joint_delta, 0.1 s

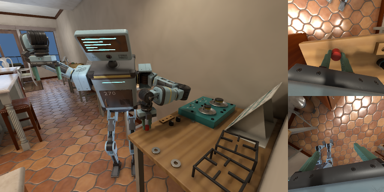R joints 8 123 57 107 -49 107 -134, 375 -324 1196, 0 0 -100, 0 -100 0, 110. L joints 100 51 -72 119 81 -99 83, 442 228 877, 0 0 -100, -29 96 0, 29. Torso joints 381. Base. Camera 1129 181 1343, -94 5 -35, 6 100 -2

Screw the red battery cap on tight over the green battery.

R497499498504498496501500 L521527516520536482551472 T503 B500500500
